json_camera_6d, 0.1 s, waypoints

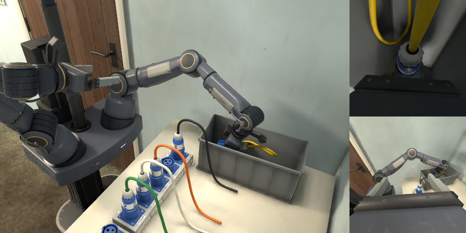R -210 -121 793, 60 -19 77, 78 35 -52, 110. L 214 122 1141, -22 52 82, -44 70 -56, 54. Base. Camera 878, 0 -79 -61
{"right": {"position": [-0.210, -0.121, 0.793], "rotation": [0.176, -0.917, -0.357, 0.777, 0.352, -0.522], "gripper": 0.110}, "left": {"position": [0.214, 0.122, 1.141], "rotation": [0.869, 0.489, -0.076, -0.442, 0.697, -0.565], "gripper": 0.054}, "base": [0.000, 0.000, 0.000]}

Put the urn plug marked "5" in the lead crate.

{"right": {"position": [-0.210, -0.121, 0.793], "rotation": [0.175, -0.918, -0.357, 0.777, 0.352, -0.522], "gripper": 0.110}, "left": {"position": [0.230, 0.153, 1.156], "rotation": [0.862, 0.503, -0.058, -0.441, 0.690, -0.574], "gripper": 0.044}, "base": [0.000, 0.000, 0.000]}
